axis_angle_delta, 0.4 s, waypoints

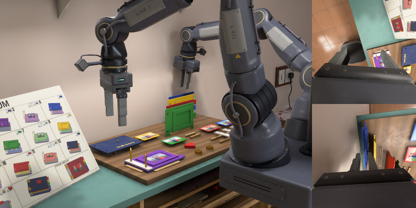R 688 -229 168, 17 0 -99, -99 -1 -17, 20. L 321 431 230, 0 0 -100, 94 -34 0, 96. Base. Camera -524 1078 519, 71 -67 -24, -69 -73 -2

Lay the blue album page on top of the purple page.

right position: 0.5 -0.6 -3.8; rotation: 0.29 -0.95 -0.12 0.5
left position: 0.0 0.0 0.0
base: 0.0 0.0 0.0
